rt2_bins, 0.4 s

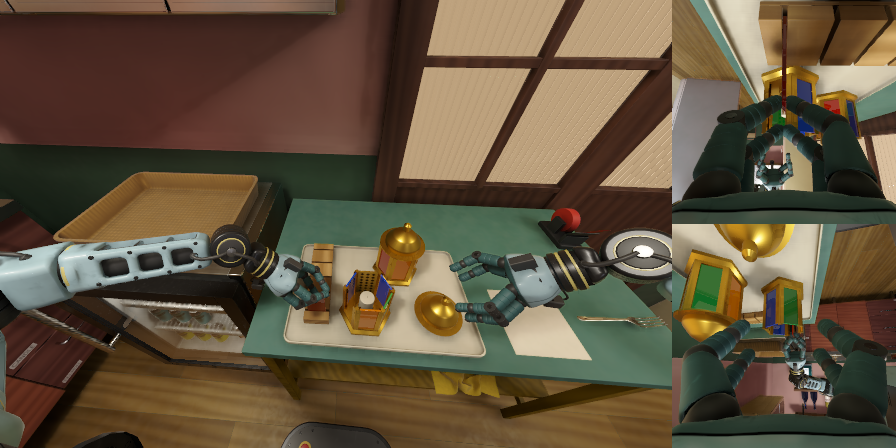R 375 -222 1016, 11 70 -71, -99 16 0, 69, tips 19 -43 131, 19 43 131, -19 43 131, -19 -43 131. L 389 68 939, 2 -69 -72, 100 3 0, 0, tips 19 8 131, 19 -8 131, -19 -6 131, -19 5 131. Base. Camera 134 6 1410, 72 6 -70, 8 -100 0

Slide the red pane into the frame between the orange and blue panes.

0 128 128 128 128 128 128 96 128 128 128 128 128 128 128 128 128 128 128 128 128 128 159 126 128 124 255 128 127 128 128 128 128 128 129 128 128 127 127 128 128 128
